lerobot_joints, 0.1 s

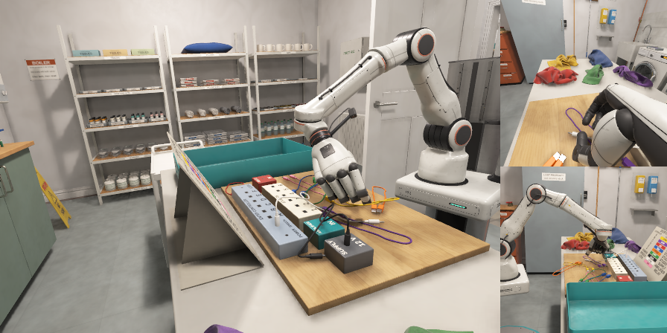R joints 18 27 95 -104 -85 130, 598 30 78, -33 40 -86, 73 68 3, 5, tips 25 47 154, 25 86 157, 9 61 106, -14 57 94, -30 56 85. Torso joints 390. Base. Camera 1209 407 388, -53 -80 -29, -82 57 -6
{"j1.pos": 18.2, "j2.pos": 27.3, "j3.pos": 95.4, "j4.pos": -103.5, "j5.pos": -85.2, "j6.pos": 130.1, "grip.pos": 4, "thumb_x.pos": 24.6, "thumb_y.pos": 47.1, "thumb_z.pos": 154.5, "index_x.pos": 25.1, "index_y.pos": 85.9, "index_z.pos": 156.7, "middle_x.pos": 9.1, "middle_y.pos": 61.4, "middle_z.pos": 105.7, "ring_x.pos": -14.1, "ring_y.pos": 57.2, "ring_z.pos": 93.8, "little_x.pos": -30.3, "little_y.pos": 55.6, "little_z.pos": 84.8, "t1.pos": 390.0, "forward.pos": 0.0, "left.pos": 0.0, "turn_left.pos": 0.0}

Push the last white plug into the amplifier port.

{"j1.pos": 18.6, "j2.pos": 29.1, "j3.pos": 95.6, "j4.pos": -103.7, "j5.pos": -84.8, "j6.pos": 127.6, "grip.pos": 4, "thumb_x.pos": 24.1, "thumb_y.pos": 47.5, "thumb_z.pos": 154.5, "index_x.pos": 24.9, "index_y.pos": 85.5, "index_z.pos": 156.6, "middle_x.pos": 9.0, "middle_y.pos": 61.4, "middle_z.pos": 105.8, "ring_x.pos": -14.2, "ring_y.pos": 57.1, "ring_z.pos": 93.6, "little_x.pos": -30.0, "little_y.pos": 55.5, "little_z.pos": 84.5, "t1.pos": 390.1, "forward.pos": 0.0, "left.pos": 0.2, "turn_left.pos": 0.0}
